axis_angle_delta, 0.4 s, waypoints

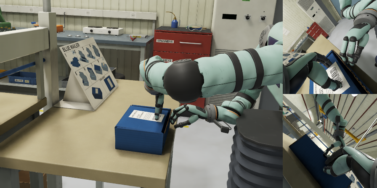R 389 -4 855, 74 21 -64, 62 18 77, 8, tips 13 29 105, 18 49 105, 3 50 106. L 453 -6 885, 0 -1 -100, -5 100 -1, 53, tips 13 -5 105, 18 -71 105, 4 -71 105. Base. Camera 311 983 1255, 19 -94 -29, -98 -22 4

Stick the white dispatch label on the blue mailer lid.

right position: 0.1 0.0 0.0; rotation: -0.31 0.74 0.59 0.1; gripper: 0.9; thumb: 0.0 0.0 0.0; index: 0.0 0.0 0.0; middle: 0.0 0.2 0.1
left position: 4.0 0.1 -0.1; rotation: 0.94 0.12 0.33 0.2; gripper: 5.0; thumb: -0.1 -0.2 0.0; index: 0.0 0.1 0.0; middle: -0.1 0.1 0.0
base: 0.0 0.0 0.0
